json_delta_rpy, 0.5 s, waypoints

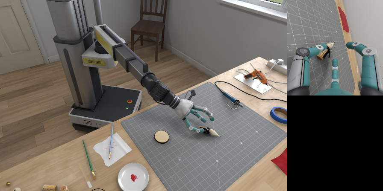R 749 -582 815, 89 -20 -41, 1 -89 46, 57, tips 0 -33 147, 36 21 147, -30 17 147. Camera 582 -1155 1437, -15 74 -66, 98 21 2

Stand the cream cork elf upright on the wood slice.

{"arm": {"position": {"x": 3.9, "y": 1.5, "z": -27.2}, "rotation": {"roll": 2.0, "pitch": 7.0, "yaw": 2.5}, "grip": 0.37, "thumb": {"thumb_x": 0.0, "thumb_y": 3.0, "thumb_z": 0.0}, "index": {"index_x": 0.0, "index_y": -0.2, "index_z": 0.1}, "middle": {"middle_x": 3.9, "middle_y": -2.5, "middle_z": 0.0}}}
